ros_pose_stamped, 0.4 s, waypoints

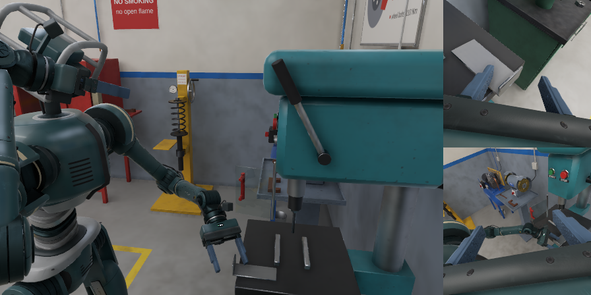R 260 -111 1445, 48 81 -32, 86 -51 -1, 110. L 512 -12 955, 45 -72 -53, -84 -54 0, 73. Camera 619 -720 1535, -17 93 -32, 98 18 -1
right_pose: {position: {x: 0.2599, y: -0.1111, z: 1.4445}, orientation: {x: -0.709, y: -0.398, z: -0.505, w: 0.291}}
right_gripper: {position: 0.1100}
left_pose: {position: {x: 0.5116, y: -0.0116, z: 0.9552}, orientation: {x: 0.766, y: -0.422, z: 0.425, w: 0.233}}
left_gripper: {position: 0.0735}

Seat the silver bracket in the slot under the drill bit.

right_pose: {position: {x: 0.2600, y: -0.1111, z: 1.4445}, orientation: {x: -0.709, y: -0.398, z: -0.504, w: 0.291}}
left_pose: {position: {x: 0.5112, y: -0.0124, z: 0.9548}, orientation: {x: 0.766, y: -0.422, z: 0.425, w: 0.233}}
left_gripper: {position: 0.0320}
